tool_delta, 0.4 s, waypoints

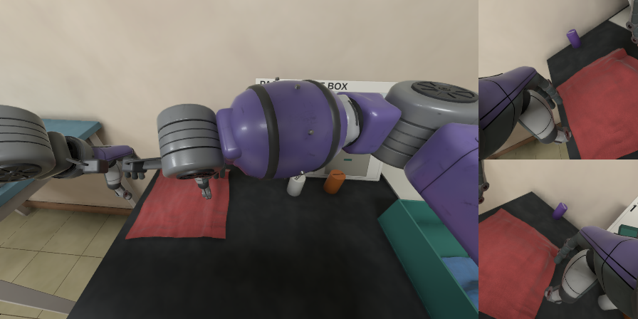R -69 314 262, 0 100 0, 0 0 100, 43, tips 15 18 124, 21 76 125, 4 75 125, -12 76 122. L -249 316 262, 0 100 0, 0 0 -100, 43, tips 15 -18 124, 21 -76 126, 4 -75 125, -13 -77 121. Base. Head 0 42. Camera 442, 0 67 74, 100 0 0

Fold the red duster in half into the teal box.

R496541570499500501492t500503500i500497500m500497500r500499500 L504457571501500502493t501499500i500503500m500503500r500502500 B500500500 E500499
